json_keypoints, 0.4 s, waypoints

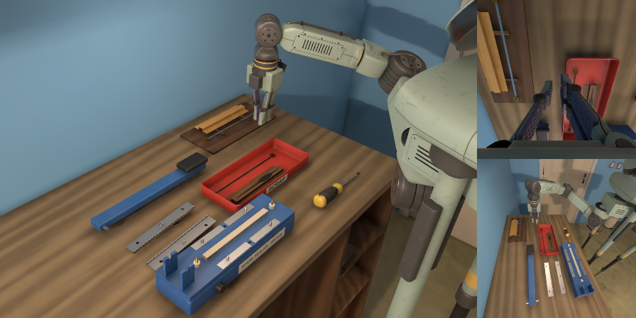R 723 62 115, 1 0 -100, -96 -29 -1, 14. Base. Camera -232 771 793, 68 -46 -57, -53 -84 4
{"arm": {"points": [721.7, 61.2, 235.2, 739.0, 66.6, 115.4, 706.1, 56.6, 115.1]}, "base": [0.0, 0.0, 0.000]}

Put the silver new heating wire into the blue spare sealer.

{"arm": {"points": [847.6, 38.7, 231.4, 864.7, 44.0, 111.5, 831.9, 34.0, 111.3]}, "base": [0.2, -0.2, 0.000]}
